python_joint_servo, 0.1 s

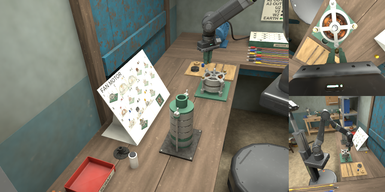R joints -29 31 97 0 52 -129, 470 151 162, 0 0 -100, 39 92 0, 13. Torso joints 470. Base. Camera -145 1156 726, 63 -54 -56, -69 -72 -9
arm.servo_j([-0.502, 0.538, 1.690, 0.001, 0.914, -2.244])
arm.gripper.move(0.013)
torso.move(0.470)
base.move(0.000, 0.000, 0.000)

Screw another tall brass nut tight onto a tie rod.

arm.servo_j([-0.500, 0.546, 1.694, 0.001, 0.902, -2.243])
arm.gripper.move(0.000)
